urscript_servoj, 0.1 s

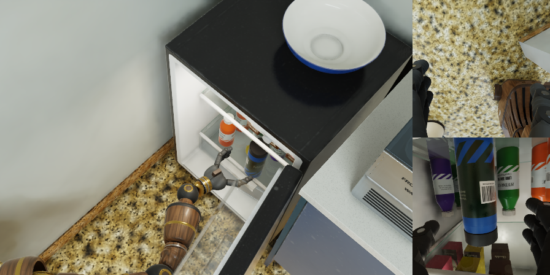R joints -5 59 67 -26 -43 10, 478 -888 147, 42 -88 -22, 90 43 0, 113, tips 0 -66 145, 23 65 147, 0 65 147, -23 65 147. L joints -2 147 114 -36 67 -76, 435 370 451, 0 0 -100, 0 -100 0, 126, tips 0 76 145, 23 -74 147, 0 -74 147, -23 -74 147. Torso joints 199. Camera -207 -602 1751, 45 -11 -88, -19 -98 2
servoj([-0.0793, 1.0264, 1.1691, -0.4489, -0.7503, 0.1705]) # right
rq_move(27) # right
set_thumb([0.000, -0.066, 0.145]) # right
set_index([0.023, 0.065, 0.147]) # right
set_middle([0.000, 0.065, 0.147]) # right
set_ring([-0.023, 0.065, 0.147]) # right
servoj([-0.0432, 2.5622, 1.9966, -0.6314, 1.1726, -1.3255]) # left
rq_move(0) # left
set_thumb([0.000, 0.076, 0.145]) # left
set_index([0.023, -0.074, 0.147]) # left
set_middle([0.000, -0.074, 0.147]) # left
set_ring([-0.023, -0.074, 0.147]) # left
set_torso([0.199])

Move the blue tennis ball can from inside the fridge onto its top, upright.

servoj([0.0555, 0.9823, 1.0185, -0.4975, -0.6441, 0.1142]) # right
rq_move(53) # right
set_thumb([0.000, -0.060, 0.145]) # right
set_index([0.023, 0.054, 0.147]) # right
set_middle([0.000, 0.054, 0.147]) # right
set_ring([-0.023, 0.054, 0.147]) # right
